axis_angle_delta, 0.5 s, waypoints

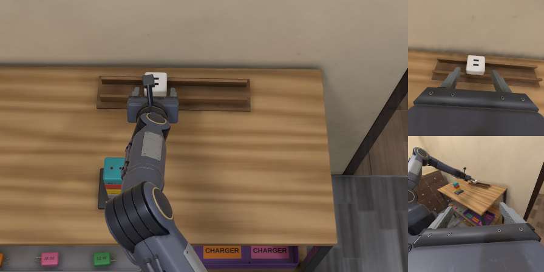R 307 -199 1060, 48 84 -26, 84 -52 -12, 110. L 657 516 853, 75 17 -64, 22 -98 0, 72. Base. Camera -64 293 2265, 41 6 -91, 22 -98 4

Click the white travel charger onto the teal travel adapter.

right position: 0.0 0.0 0.0; rotation: 0.51 -0.80 0.31 0.1
left position: 4.9 1.2 -4.2
